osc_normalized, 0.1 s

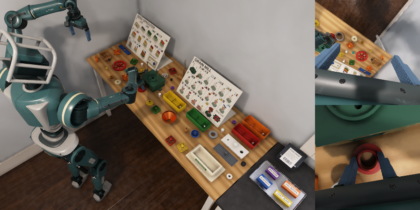R 631 -214 29, 28 -11 -95, -39 -92 0, 43. L 452 65 505, 0 0 -100, 0 100 0, 110. Base. Camera -367 -896 1371, 53 29 -79, 48 -88 0

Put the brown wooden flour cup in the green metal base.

[-0.013, -0.002, 0.069, 0.000, 0.000, 0.000, 0.41, 0.000, 0.000, 0.000, 0.000, 0.000, 0.000, -1.00, 0.000, 0.000, 0.000]
